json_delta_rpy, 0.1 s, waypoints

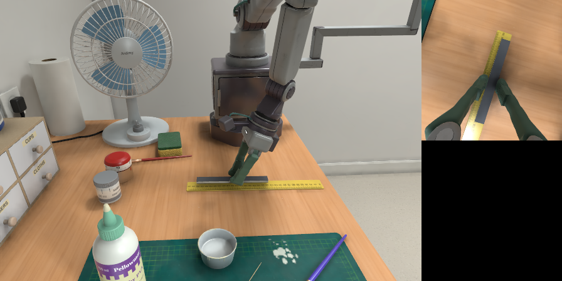R 292 -59 27, 7 -40 -91, -100 -4 -6, 17. Camera 843 -128 405, -89 2 -46, 3 100 -2

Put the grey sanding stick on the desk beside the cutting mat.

{"arm": {"position": {"x": 10.2, "y": -1.6, "z": 12.5}, "rotation": {"roll": -0.1, "pitch": 0.0, "yaw": 0.0}, "grip": 0.13}}
